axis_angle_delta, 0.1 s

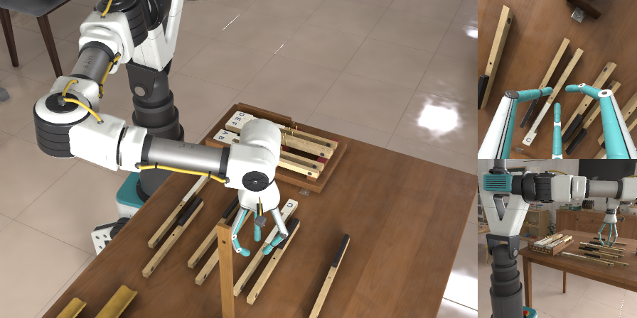R 479 -470 785, -1 0 -100, -98 18 1, 34, tips 0 -18 200, 23 14 199, -23 13 199. Base. Camera 728 -1265 1764, -26 71 -66, 94 33 -2

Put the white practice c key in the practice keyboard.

position: 0.0 0.0 -1.4; rotation: -0.39 -0.68 0.62 0.8; gripper: 3.4; thumb: 0.0 -0.1 0.0; index: 0.1 0.0 0.0; middle: 0.0 0.0 0.1
base: 0.0 0.0 0.0
